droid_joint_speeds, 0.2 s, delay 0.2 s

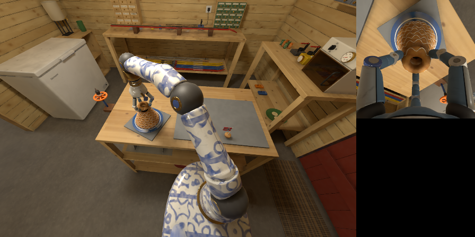R joints -34 45 22 56 -16 82 -49, 475 409 1024, 0 0 -100, -20 98 0, 62, tips 0 -37 146, 35 20 146, -34 20 147. Torso joints 512. Base. Head 6 53. Camera 14 159 1528, 60 6 -80, 10 -100 0

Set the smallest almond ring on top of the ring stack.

[0.02, 0.01, -0.01, 0.09, 0.00, -0.10, 0.01, 0.67, 0.000, 0.000, 0.000, 0.000, 0.000, 0.000, 0.000, 0.000, 0.000, 0.000, 0.000, 0.000, 0.00, 0.00, 0.00]
